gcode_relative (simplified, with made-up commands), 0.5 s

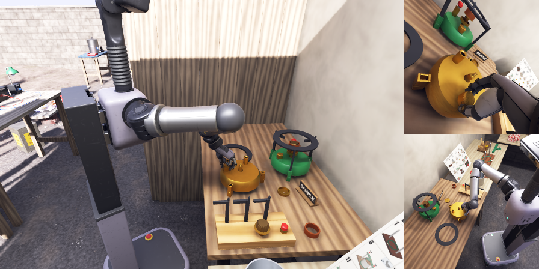R 397 -196 92, -1 1 -100, 61 -79 -1, 24, tips 12 19 105, 20 56 106, 6 57 105, -8 34 49. Base. Camera -122 -831 697, 46 75 -48, 85 -53 -1

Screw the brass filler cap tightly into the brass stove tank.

G91 G1 X-0.3 Y-0.3 Z-0.5 A-0.2 B-0.1 C-59.1 S9.6
